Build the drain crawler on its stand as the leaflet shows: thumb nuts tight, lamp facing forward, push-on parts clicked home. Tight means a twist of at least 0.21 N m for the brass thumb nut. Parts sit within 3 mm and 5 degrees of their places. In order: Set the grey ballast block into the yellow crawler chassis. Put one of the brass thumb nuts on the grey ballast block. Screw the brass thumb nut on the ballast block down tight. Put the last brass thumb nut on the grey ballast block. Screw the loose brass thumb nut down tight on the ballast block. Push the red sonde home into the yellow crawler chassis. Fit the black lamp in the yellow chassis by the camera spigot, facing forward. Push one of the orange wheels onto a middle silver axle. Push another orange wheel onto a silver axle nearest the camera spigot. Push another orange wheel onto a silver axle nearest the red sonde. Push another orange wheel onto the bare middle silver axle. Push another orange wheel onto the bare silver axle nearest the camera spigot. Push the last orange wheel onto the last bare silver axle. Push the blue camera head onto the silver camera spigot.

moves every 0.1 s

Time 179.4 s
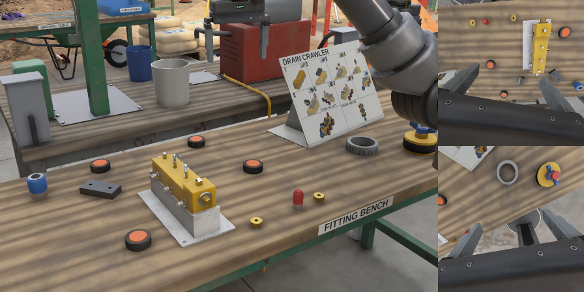C525 R616576556500600500597500524110e675495516 L509564501500600500403500477110e528494440

hold
B505500503
B517500511
B532501521
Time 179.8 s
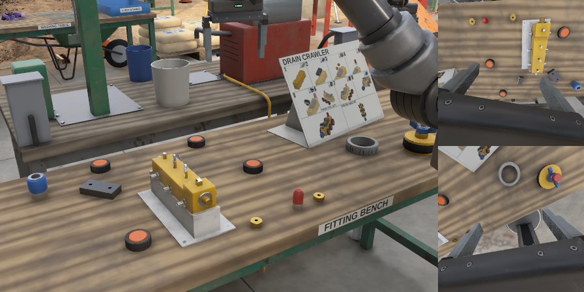C525 R613575558499600501597500526110e673495519 L508563501500600501403500474110e527494441

L498502504 B545501529
B552501533
B555502535
B552502534
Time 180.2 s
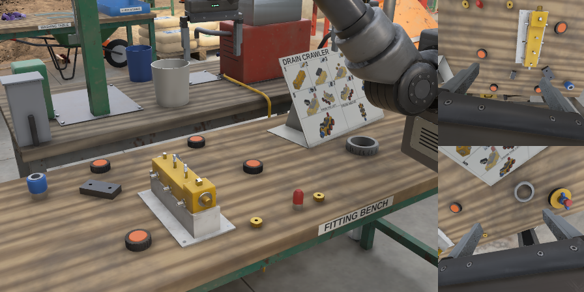C525 R593576577500600500593500536110e659495541 L494564508500600500407500464110e521494449

B543501527
L501499497 B529501518
L502498498 B513500509
hold
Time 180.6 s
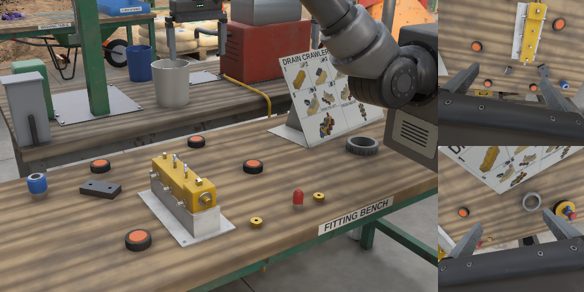C525 R583577584500600499592500540110e648495554 L487565511500600500408500460110e517494454

L504497496
hold
hold
hold
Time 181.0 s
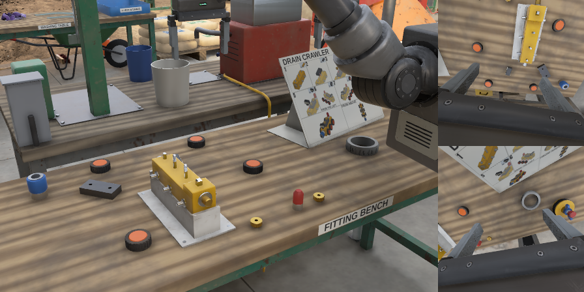C525 R584576583500600500592500540110e649495553 L489564510500600500408500460110e517494454

hold
hold
hold
hold
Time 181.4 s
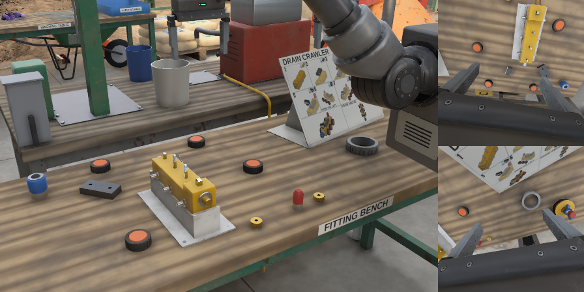C525 R584576583500600500592500540110e649495553 L489564510500600500408500460110e517494454

hold
hold
hold
L498499497501500500500
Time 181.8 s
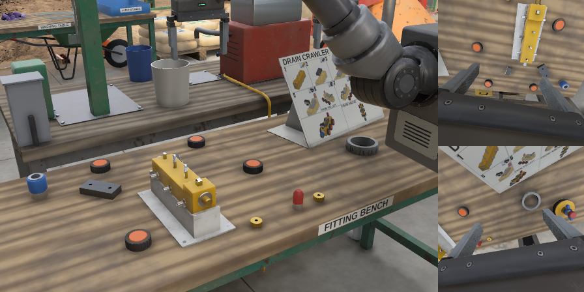C525 R584576583500600500592500540110e649495553 L488564510500600500408500460110e517494454

L495499495502501500500
L491499493504501500500
L488500490505502500500
L485501487506502499500
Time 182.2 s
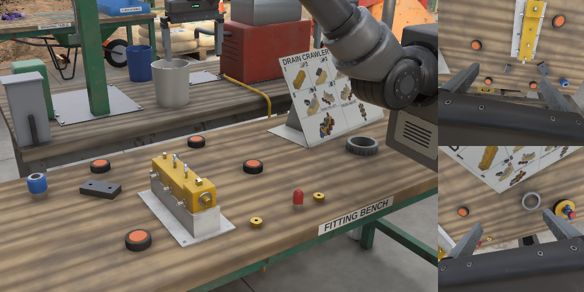C525 R584576583500600500592500540110e649495553 L484564507500600506407502462110e516496449

L483502484507503499500
L481504483508503500500
L479506481510504500500
L477510481511505500500
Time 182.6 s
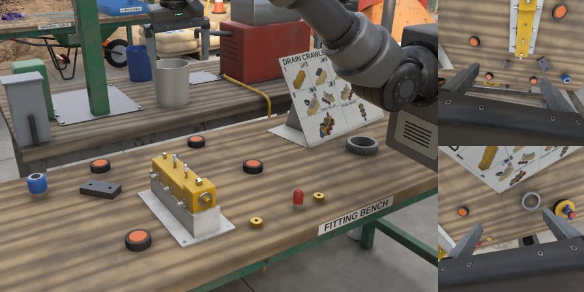C525 R584576583500600500592500540110e649495554 L478565501502599516406507467110e512502438

L476514480511506500500
L476518482511507500500
L477522484512508501500
L479527488512509501500
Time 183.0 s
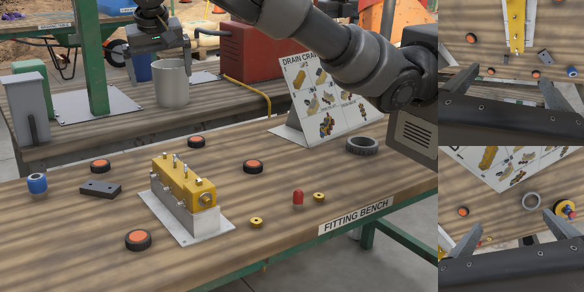C525 R584576583500600500592500540110e649495553 L467574493504594534403512479110e508515425

L480532493512511502500
L482536499513512502500e484548483
L484539507513514503500e482553489
L488541515513515504500e482554496
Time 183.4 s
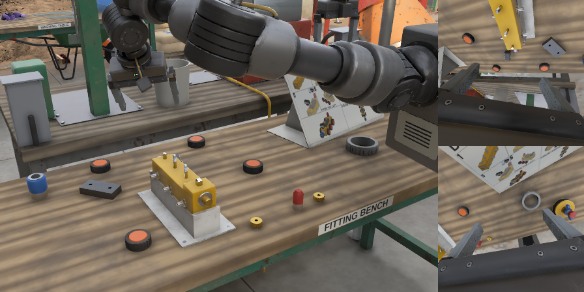C525 R584576583500600500592500540110e649495553 L460588493509586550401511500110e501534418

L491542525512517506500e482553504
L496540535512519507500e482550512
L500537544512520508500e482546521
L503533553512522510500e481543530
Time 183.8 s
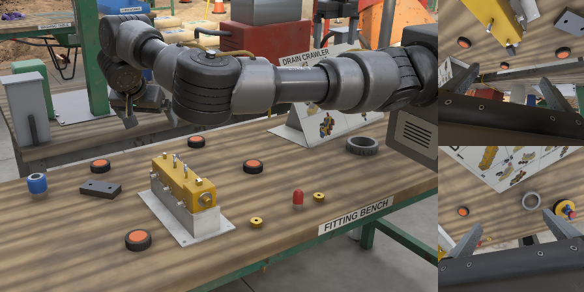C525 R584576583500600500592500540110e649495553 L458603505515579560403501523110e494554423

L507527561511523512500e483539537
L511519567511524515500e484532544
L514511570511525517500e487523548
L516503571510525519500e489513551
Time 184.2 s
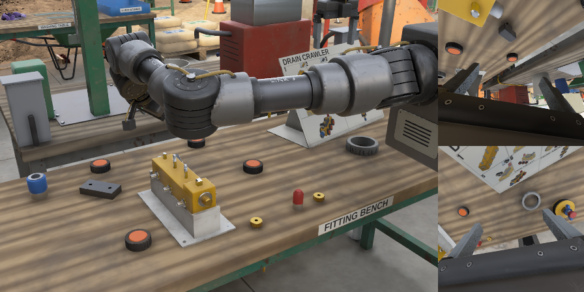C525 R584576583500600500592500540110e649495554 L461612531522573565418477553110e487568440

L514497565508524521500e491502550
L505496550504522523500e494493545
L492499527500519526500e498487530
L480502505496516527500e500483517
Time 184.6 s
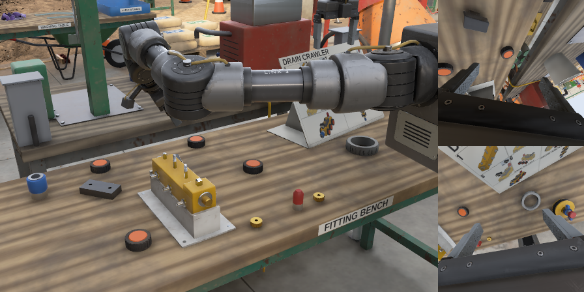C525 R584576583500600500592500540110e649495553 L462612552517577562454451574110e485566458

L471504490493515527500e500481510
L466503483491514526500e500480506
L464501479490513525500e501481504
L464498476488512524500e501482503
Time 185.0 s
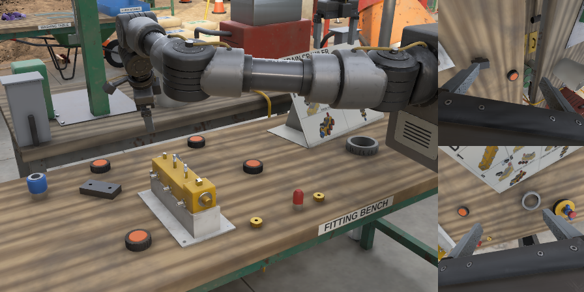C525 R584576583500600500592500540110e649495553 L448612545498587550488450586110e485558461

L464496473487512523500e502481502
L466493471487511521500e502481501
L467491469487510518500e502484501
L469488469487509516500e502484501
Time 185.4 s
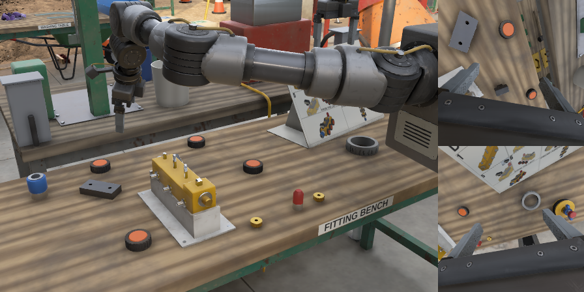C525 R584576583500600500592500540110e649495553 L435609533480592535514467593110e486551462

L471488469487509515500e502485500
L474488470488508513500e503485496
L478488472489506511500
L481488475490505510500
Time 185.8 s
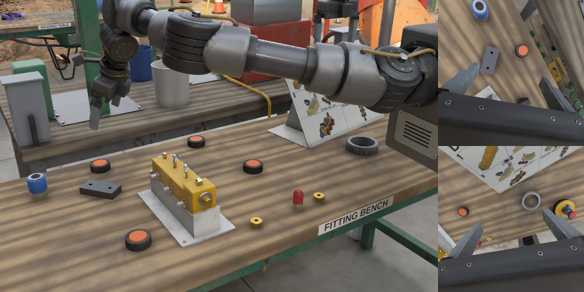C525 R584576583500600500592500540110e649495553 L425605521468592523528486595110e487545461

L484489479491504508500
L487491482492503506500e503491498
L490493485494502504500
L494494490496502503500
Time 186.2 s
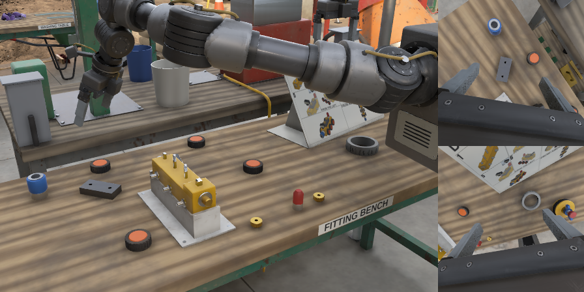C525 R584576583500600500592500540110e649495554 L420601514461591516533498594110e487542460

L497497494497501502500
L499499497
hold
hold
hold
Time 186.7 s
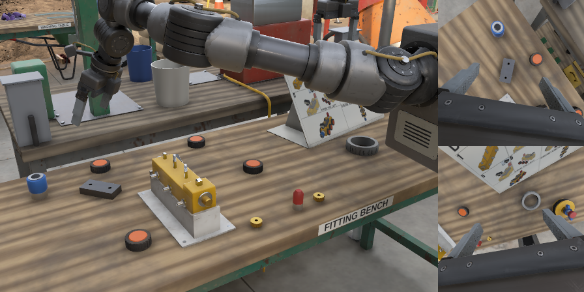C525 R584576583500600500592500540110e649495553 L419601513460591514534500594110e488542460

L501503500499501499500
L501509500497501497470
L502519500494501495500
L502527500493501494500
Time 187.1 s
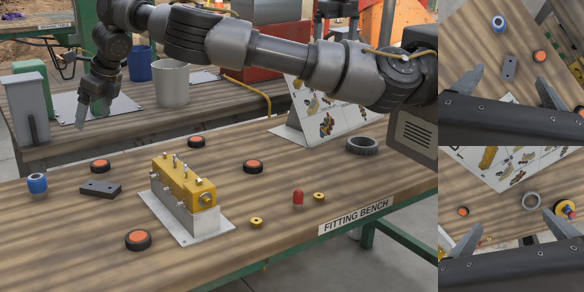C525 R584576583500600500592500540110e649495553 L419605513464593511535503594094e487542464

L502534500493502494500
L502538499495501496500
L501540499499500499500
L500540499502500502500
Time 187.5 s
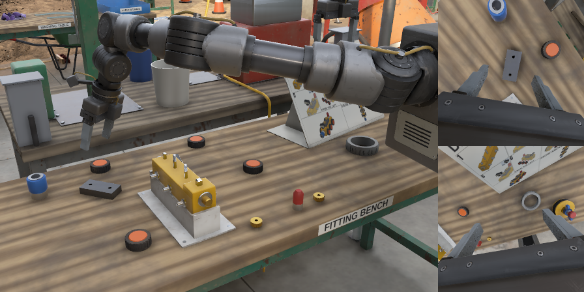C525 R584576583500600500592500540110e649495553 L420620513469595505536507593080e487548470

L499535500505500504500
L499530501506499505500
L499526501507499505500
L500525502506499504500
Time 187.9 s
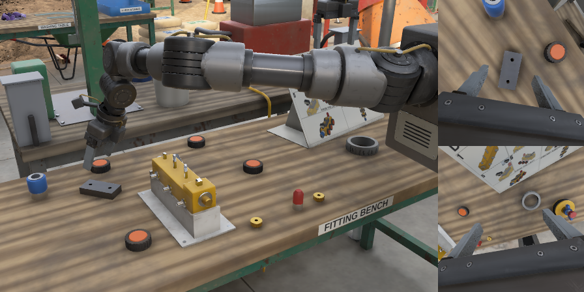C525 R584576583500600500592500540110e649495553 L419633513463592511535503594080e485555462

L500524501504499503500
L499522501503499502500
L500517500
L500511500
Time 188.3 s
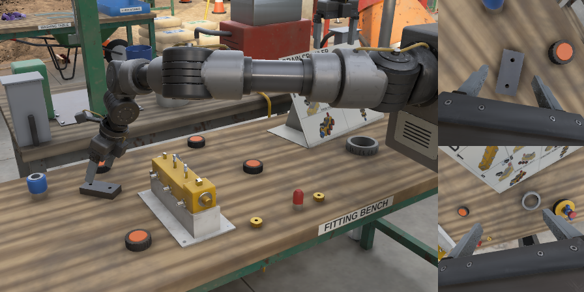C525 R584576583500600500592500540110e649495553 L419642513461591514534500594080e485560460

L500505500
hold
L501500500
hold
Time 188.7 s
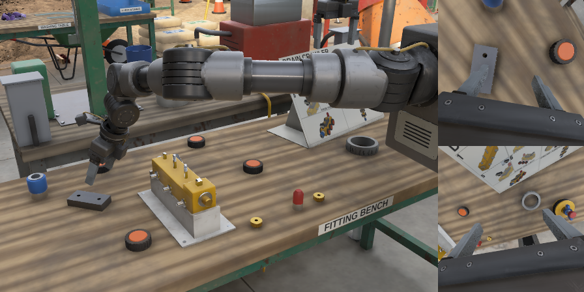C525 R584576583500600500592500540110e649495553 L419643514461591515534500594080e485561460

hold
L499499498500500501500
L498498495499500502500
L496498489498500502500
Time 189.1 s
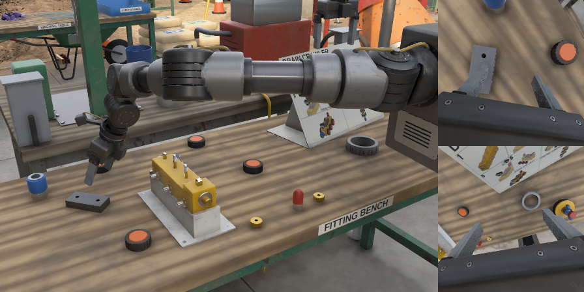C525 R584576583500600500592500540110e649495553 L418643512459590514534501594080e485561459

L495498485498500502500
L494499481499499502500
L494500479499498501500
L494501480500497499500
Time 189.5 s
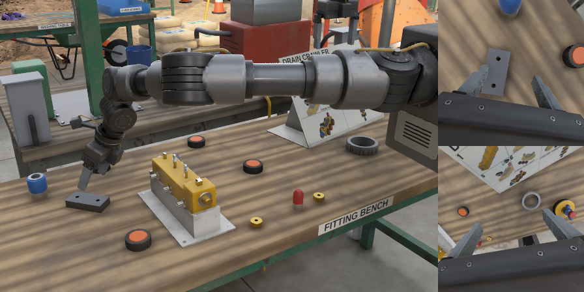C525 R584576583500600500592500540110e649495553 L416643505457590511532503595080e485561454

L496501483502498498500
L498501488502499498500
L499500493
L499500497501499499500
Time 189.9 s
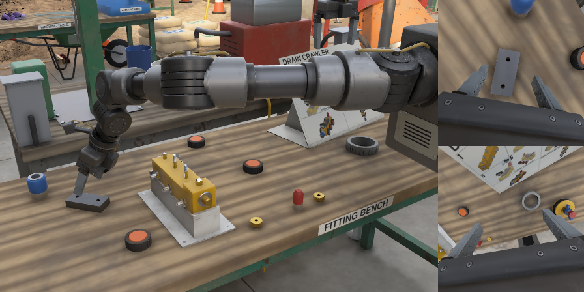C525 R584576583500600500592500540110e649495554 L415643500459590513531500595080e485562451

hold
hold
hold
hold
L500502498
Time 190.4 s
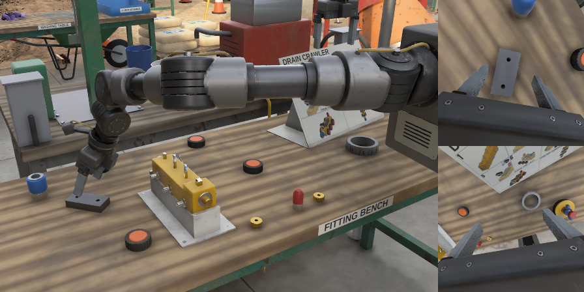C525 R584576583500600500592500540110e649495553 L415643500460591513530500595080e485562451

L500505496
L499512495
L499518496
L500522497
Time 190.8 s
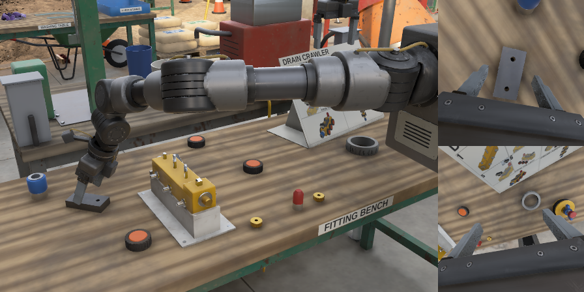C525 R584576583500600500592500540110e649495553 L415649498460591513530500595080e485563451

L500521499
L500514500
L500507500
hold
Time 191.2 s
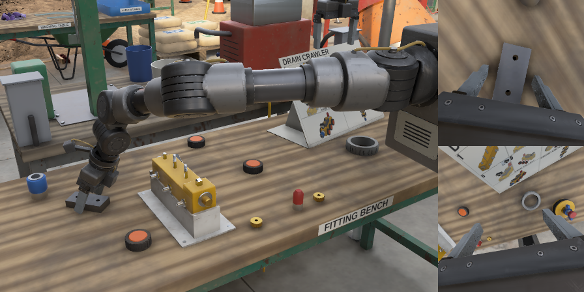C525 R584576583500600500592500540110e649495553 L414654498460591513530500595080e485566452

hold
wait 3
L500500500499500500460
L500500500499500500460
L501500500500501500460
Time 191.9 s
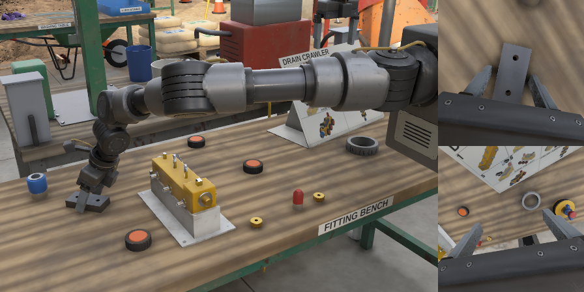C525 R584576583500600500592500540110e649495553 L414654498460591512530500595061e485566453

L501499500500501500460
L500499500500500500460
L500499500500500500490
L500497500500500500490
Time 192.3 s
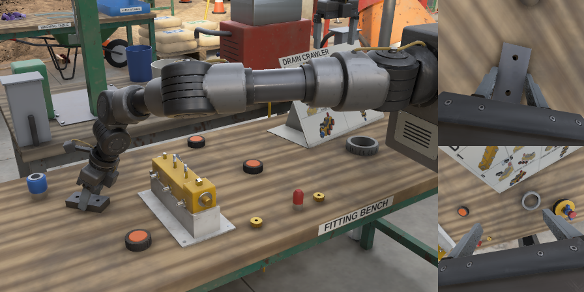C525 R584576583500600500592500540110e649495553 L414654498460591513531500595048e485566453

L500493500500500500490
L501487501
L502480502500500500500
L504475503501501499500
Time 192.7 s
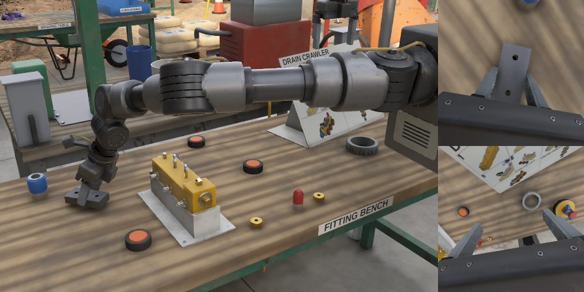C525 R584576583500600500592500540110e649495553 L414651498461591513531500595048e485565452

L507470505501502497500
L511470511501504495500
L515472518502506493500
L521474526503509492500
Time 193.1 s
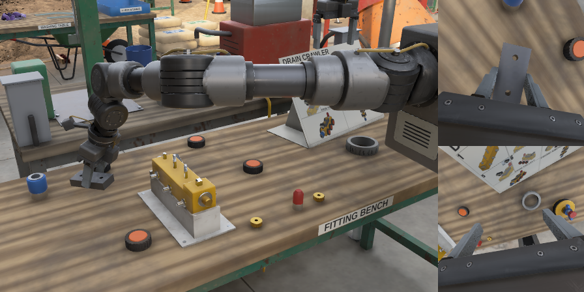C525 R584576583500600500592500540110e649495553 L418641502468593516535496593048e485561452

L528473533504511491500
L533472539505513490500
L537472542507515491500
L541474544508516493500
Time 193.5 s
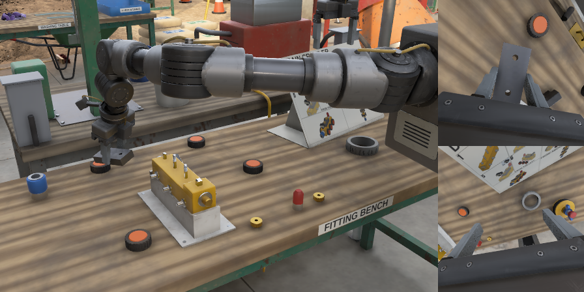C525 R584576583500600500592500540110e649495553 L432630519486595529552483584048e485557457

L545475547510518494500
L549476548510521496500
L552478549511524499500
L553481547511525502500
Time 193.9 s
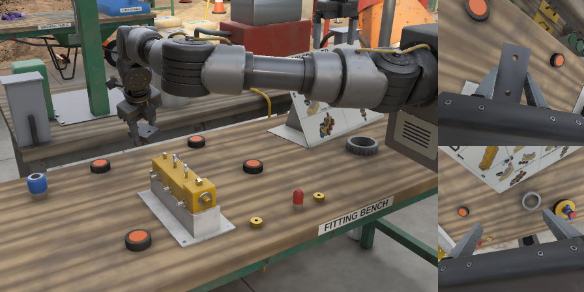C525 R584576583500600500592500540110e649495553 L450622538500590543573471562048e485556457

L554485543511525505500
L554488540509524507500
L557491539507523508500e500497509
L560493537504520509500e501492518
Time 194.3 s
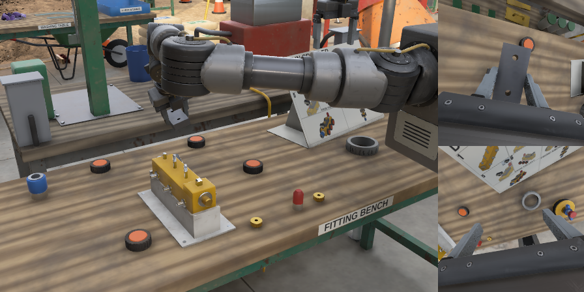C525 R584576583500600500592500540110e649495553 L472619554506586551591474532048e485556459

L562496534501517509500e502490526
L562497531498515510500e503489533
L560496529496514511500e505487540
L554496525496513511500e508485543
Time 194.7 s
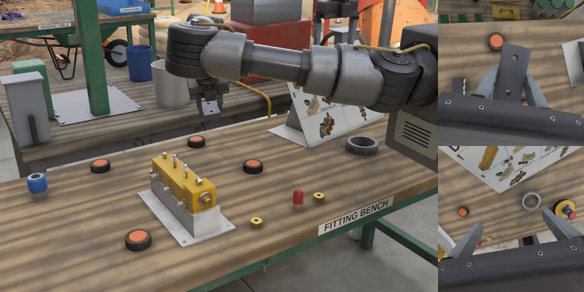C525 R584576583500600500592500540110e649495553 L493619566504588547598487516048e486551472

L545495521496512510500e510485541
L533494516497510507500e510487533
L523492512499507505500
L513494507500504503500
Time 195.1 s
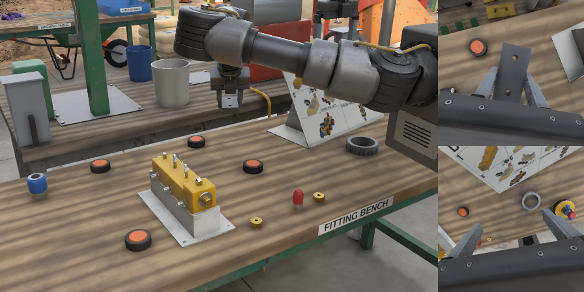C525 R584576583500600500592500540110e649495553 L508617574500591542600499501048e490546486

hold
hold
L501497499500500500500
L501497499
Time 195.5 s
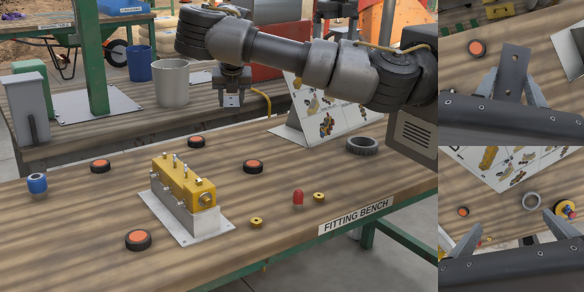C525 R584576583500600500592500540110e649495553 L508617574500591542600500500048e490546488

hold
R501495499e500495500 L501493499e500494499
R501488499e500488500 L501485499e500486500
R501479499e500481500 L501477499e500479500
